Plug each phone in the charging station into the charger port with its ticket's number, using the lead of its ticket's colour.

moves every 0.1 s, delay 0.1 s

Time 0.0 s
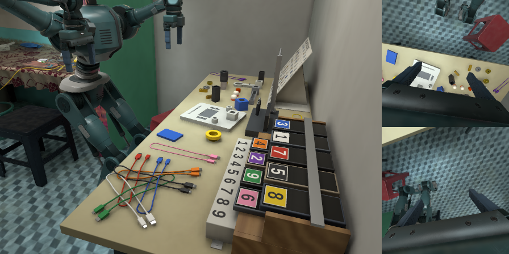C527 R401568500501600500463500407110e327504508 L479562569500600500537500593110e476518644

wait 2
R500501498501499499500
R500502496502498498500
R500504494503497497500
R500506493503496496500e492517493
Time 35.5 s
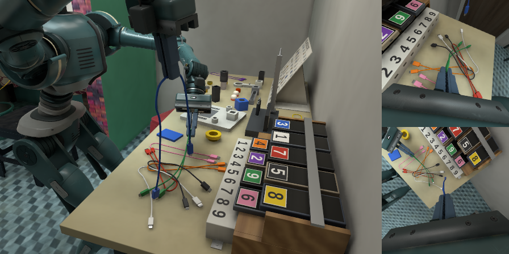C527 R490537369514598515572500430003e419517382 L497603437491571430401500513003e482557548

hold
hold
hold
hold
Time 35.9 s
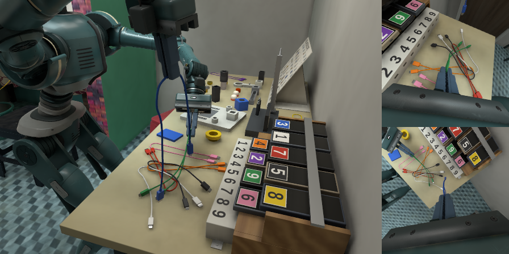C527 R490537369514598515572500430003e419517382 L497603437491571430401500513003e482557548

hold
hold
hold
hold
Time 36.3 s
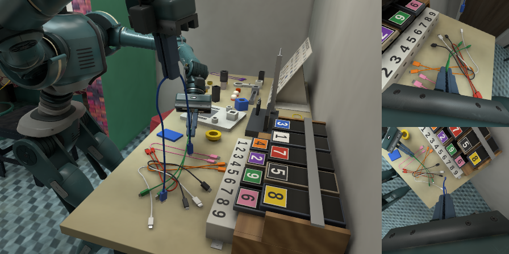C527 R490537369514598515572500430003e419517382 L497603437491571430401500513003e482557548

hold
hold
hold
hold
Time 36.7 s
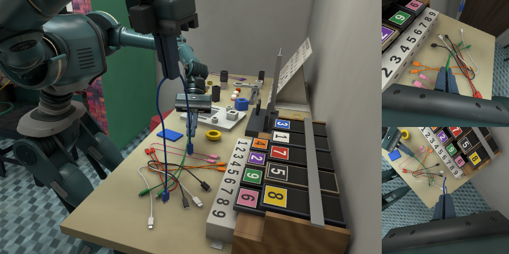C527 R490537369514598515572500430003e419517382 L497603437491571430401500513003e482557548

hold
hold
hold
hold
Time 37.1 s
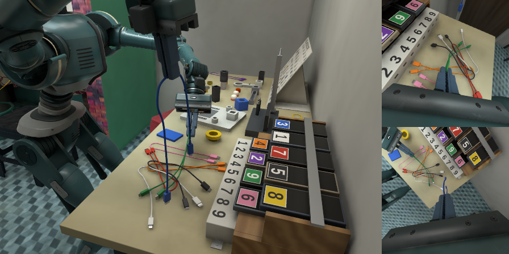C527 R490537369514598515572500430003e419517382 L497603437491571430401500513003e482557548

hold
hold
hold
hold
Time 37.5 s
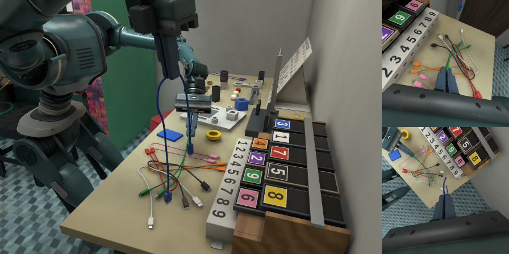C527 R490537369514598515572500430003e419517382 L497603437491571430401500513003e482557548

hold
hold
R498500500499502501500
R496500500498504502500
R492502499497505503500e492496498
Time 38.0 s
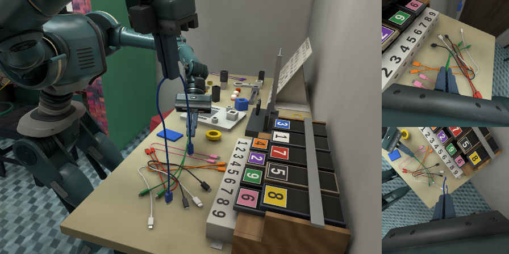C527 R490537369514598515571500430003e418517382 L497603437491571430401500513003e482557548

R488504500496506504500e488498495
R483505500496509505500
R479506499495511507500
R474509498494512508500
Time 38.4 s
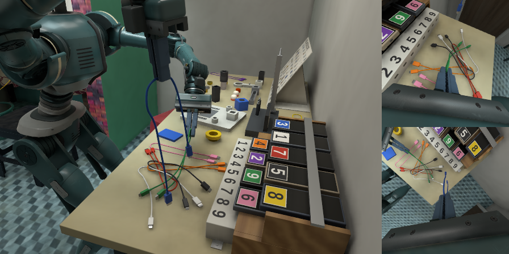C527 R484539369509599508563500422003e414517380 L497603437491571430401500513003e482557548

R470511499494513509500e480502492
R467514499495514510500e478500493
R466515500495514511500e479501494
R467517502495513511500e479500495
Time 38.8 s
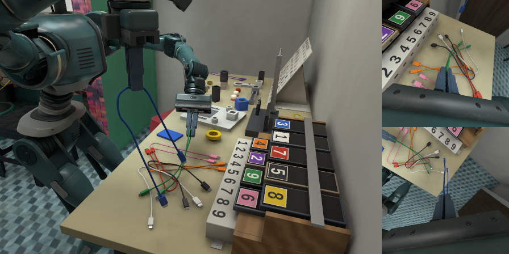C527 R472544369497600498547500412003e405518377 L497603437491571430401500513003e482557548

R469519505496512510500e480498497
R472520512497511508500e481501496
R476522518498509506500e484507495
R480524522499507505500e488511494
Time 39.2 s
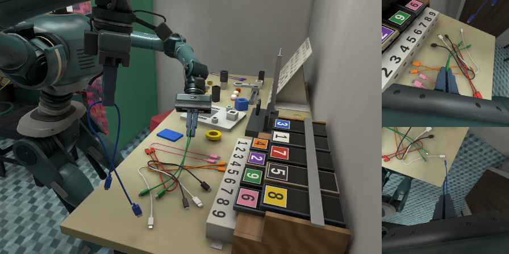C527 R458552372482598494530500405003e397518375 L497603437491571430401500513003e482557548

R483526525499505505500
R487527529500503503500
R490529534
R492530536
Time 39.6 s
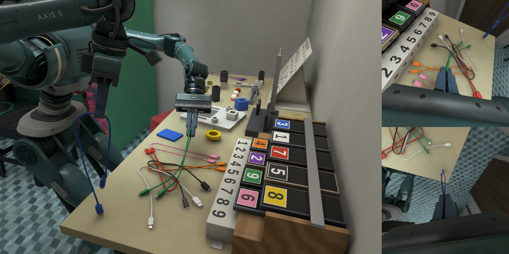C527 R451564383475597494522500402003e393523372 L497603437491571430401500513003e482557548

R492531535500500500500
R492533533
R493535533
R494535532e511509499
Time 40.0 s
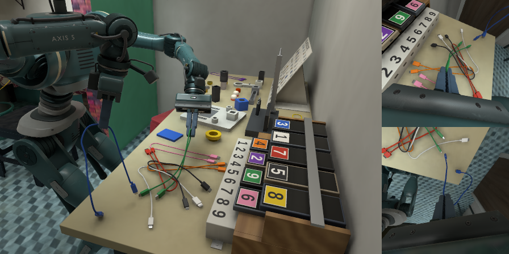C527 R448575396475596494522499402003e393527371 L497603437491571430401500513003e482557548

R493536531e511511498
R493537529e515512500
R494538528e518510501
R495539527e519511501
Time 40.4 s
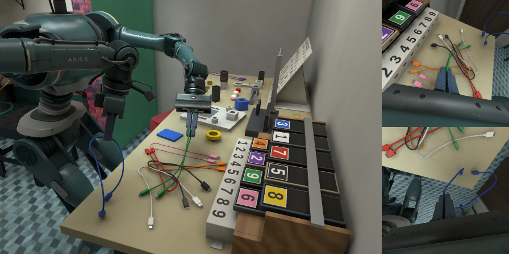C527 R444591410474596494522499402003e399531371 L497603437491571430401500513003e482557548

R495539526501500499500e520514502
R495538523e520513503
R495536520e521509505
R496532516501500500500e520510506
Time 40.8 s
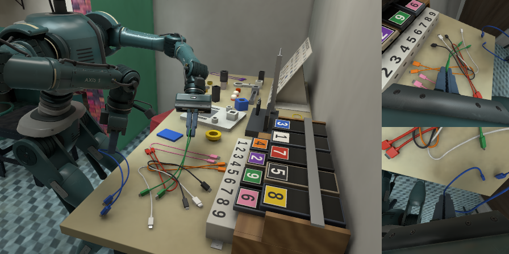C527 R442610423475597494522499402003e409536373 L497603437491571430401500513003e482557548

R497528513e515517504
R498523510
R498517507
R500511504
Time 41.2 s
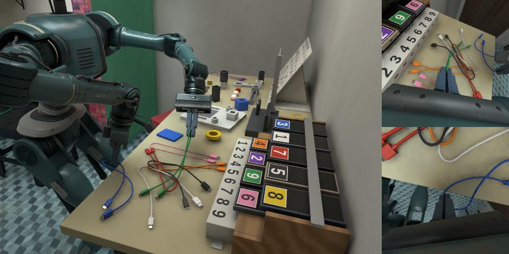C527 R440623429474596494522500402003e416542375 L497604437491571430401500513003e482558548

R500507502500500500516
R500504501
hold
hold
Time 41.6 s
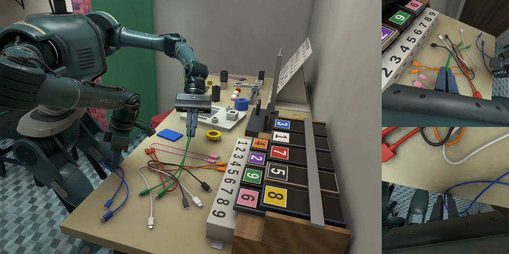C527 R440626430475597494522500402010e418543375 L497603437491571430401500513003e482557548

hold
hold
hold
hold
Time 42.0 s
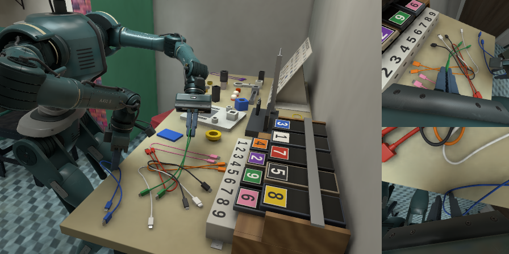C527 R440627430475597494522500402019e418543375 L497603437491571430401500513003e482557548

hold
hold
hold
hold
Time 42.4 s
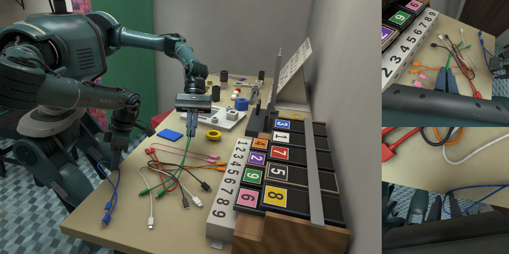C527 R440627430475597494522500402019e418543375 L497603437491571430401500513003e482557548

hold
hold
R500500500500500500481
hold
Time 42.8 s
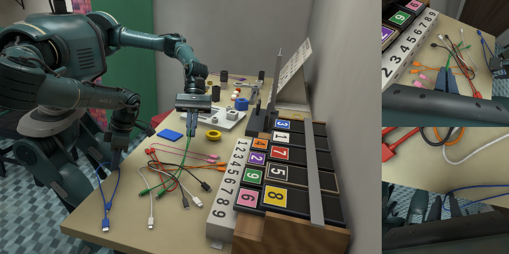C527 R440627430475597494522500402019e418543375 L497603437491571430401500513003e482557548

hold
hold
hold
hold
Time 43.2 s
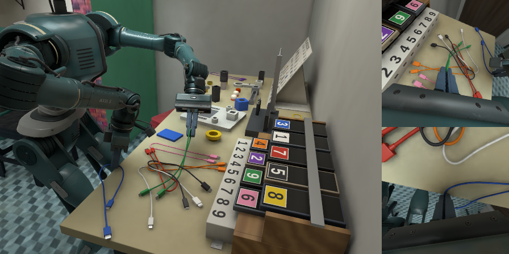C527 R440627430475597494522500402003e418543375 L497603437491571430401500513003e482557548

hold
R502498502
R506495504
R512495508
R516497511
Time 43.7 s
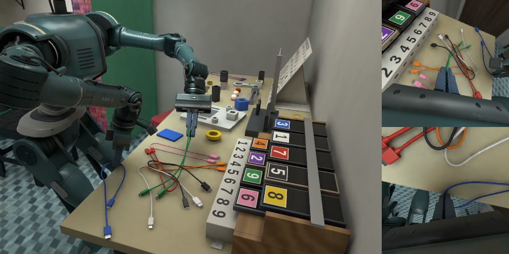C527 R442625431475597494522500402003e419543376 L497603437491571430401500513003e482557548

R518499512
R517501512
R513503510
R509504507500500499516
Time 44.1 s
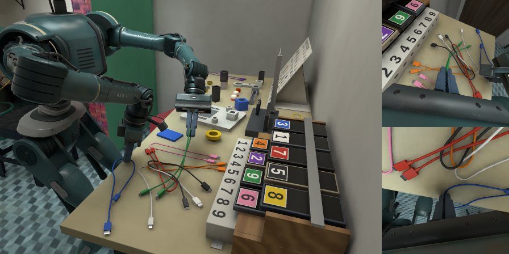C527 R449625436474596494522500402003e427542380 L497603437491571430401500513003e482557548

R505503503
R502502501
hold
hold
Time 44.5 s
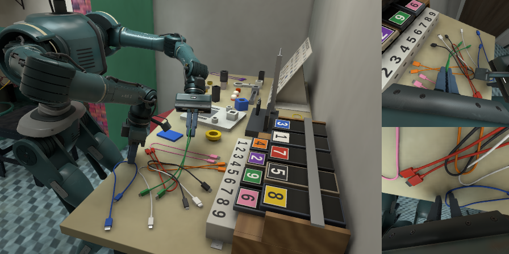C527 R451626437475597494522499402019e430543382 L497603437491571430401500513003e482557548

hold
hold
hold
R500495500
R500489500
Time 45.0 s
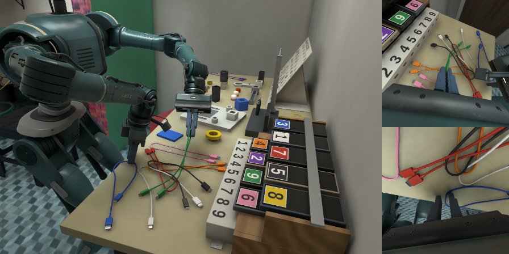C527 R451626437475597494522499402019e430543382 L497603437491571430401500513003e482557548

R500483500
R500481499500500501536
R501484499
R504488499500500500500
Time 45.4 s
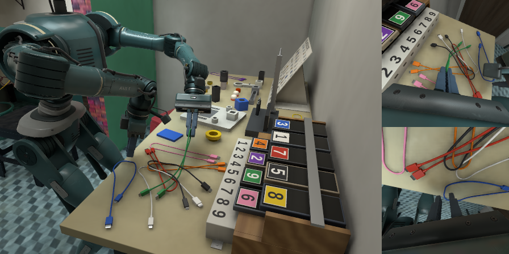C527 R451619437475597494522500402024e428540381 L497603437491571430401500513003e482557548

R511491495501501498500
R518493491501503495500e494494497
R520495489501506491500
R519496490502508487500
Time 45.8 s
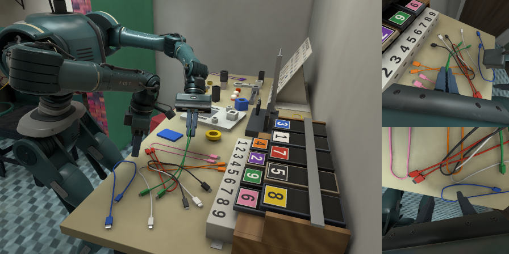C527 R457615434480598496518500402055e426538380 L497603437491571430401500513003e482557548

R517497491502508485500
R518498492502509485500
R518498491501509485500
R518498491500509485500
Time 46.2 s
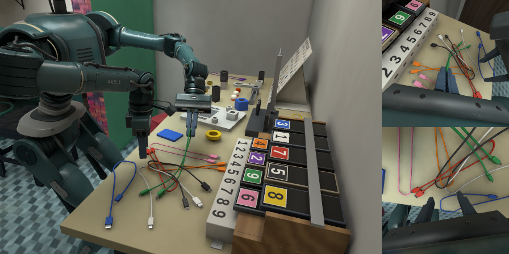C527 R464614431498600500507500400055e419538376 L497603437491571430401500513003e482557548

R518499490500509486500
R517499490500509486500
R517499490499509486500
R517498490499510485500e492501497
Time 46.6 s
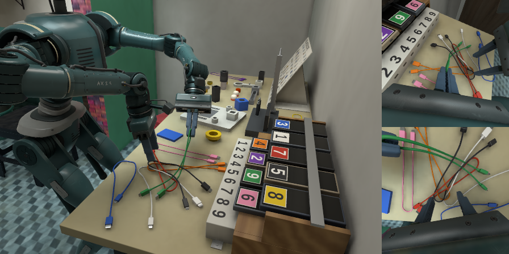C527 R472613426522597498491500400055e413540373 L497603437491571430401500513003e482557548

R517499490498510486500
R516499490498509487500
R513499492498507490500
R510499494498506492500
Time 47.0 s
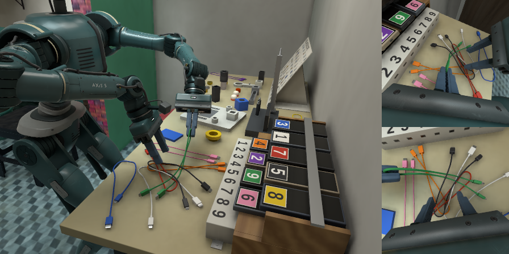C527 R480613422541591491477500403055e411541373 L497603437491571430401500513003e482557548

R505500497498503495500
R502500499
R500500499500500500500
hold
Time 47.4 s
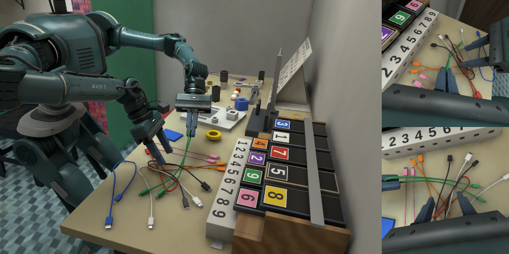C527 R482613420546588487474500404055e411542373 L497603437491571430401500513003e482557548

R500501501500500500507
R502507503500501500500
R504514505500502500500
R504519504500503500500
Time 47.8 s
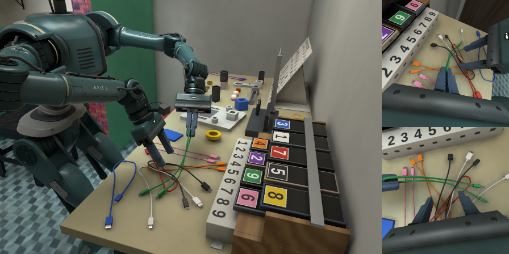C527 R482615421545588487472500404062e412543373 L497603437491571430401500513003e482557548

R503521503
R501517502500502500500
R500512501e507501503
R500508500500501500500e503501501
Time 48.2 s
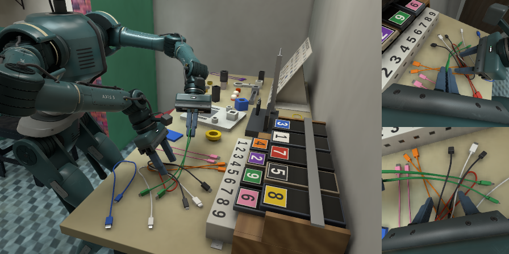C527 R483623422545588485469500405062e417546375 L497603437491571430401500513003e482557548

R500506499500501500460e501502500
R499503498500500500460
R499500498500500500460
R499500497500500500460
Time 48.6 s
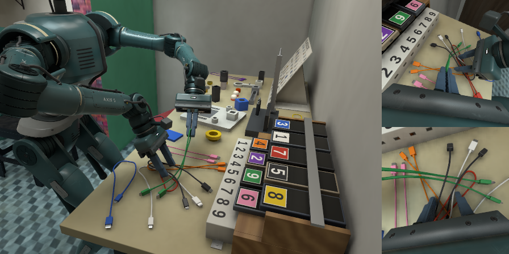C527 R483625422545588485469500405043e418546375 L497603437491571430401500513003e482557548

R499500496500500500462
R499500496
R499500497
R499500498
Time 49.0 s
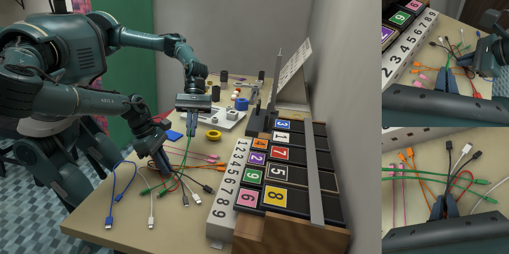C527 R483625420545588485468500405008e416547374 L497603437491571430401500513003e482557548

hold
hold
hold
hold
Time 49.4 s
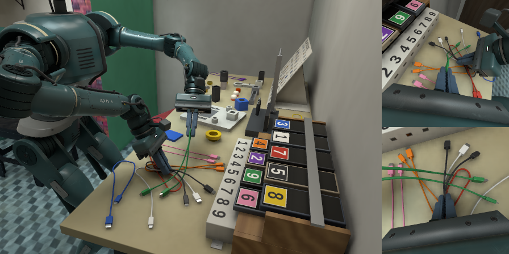C527 R482625420545588485468500405005e416547374 L497603437491571430401500513003e482557548

L500493500
L500486500501500500500
L501478500
L502474500502500500500
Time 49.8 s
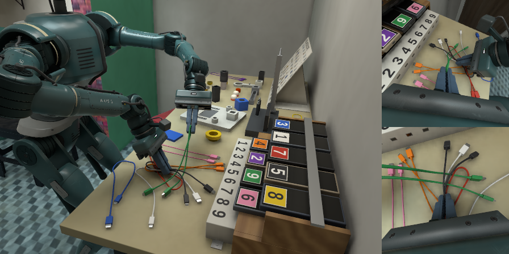C527 R482625420545588485468500405005e416547374 L497599437491571430401500513003e482556548

L503472500
L503471499501500499500
L503471499501500499500
L504472499502500500500
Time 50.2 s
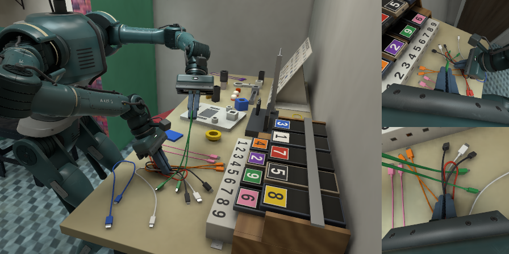C527 R482625420545588485468500405005e416547374 L498587437491573432401500513003e483549547

L504472498
L505472498502500500500
L506472499
L506472498501500500500
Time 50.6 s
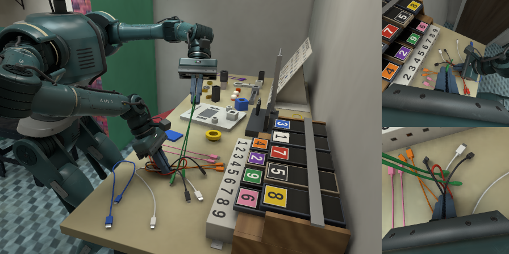C527 R482625420545588485468500405004e416547374 L500577436491575434401500513003e482542544

L506475498501500500500
L506477498501500500500
L505482498501500499500
L504487499501500499500
